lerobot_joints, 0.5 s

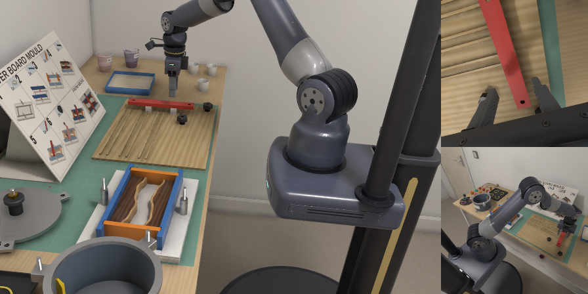R joints 41 56 63 0 61 -44, 483 -372 892, 0 0 -100, 4 -100 0, 54. Torso joints 523. Base. Camera 277 1021 1501, 2 -86 -50, -99 -7 8
{"j1.pos": 41.3, "j2.pos": 56.0, "j3.pos": 63.5, "j4.pos": -0.1, "j5.pos": 60.7, "j6.pos": -43.7, "grip.pos": 49, "t1.pos": 522.9, "forward.pos": 0.0, "left.pos": 0.0, "turn_left.pos": 0.0}

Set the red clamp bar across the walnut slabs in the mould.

{"j1.pos": 40.8, "j2.pos": 62.1, "j3.pos": 61.9, "j4.pos": -0.1, "j5.pos": 56.2, "j6.pos": -43.1, "grip.pos": 49, "t1.pos": 522.9, "forward.pos": -0.1, "left.pos": 0.2, "turn_left.pos": 0.0}
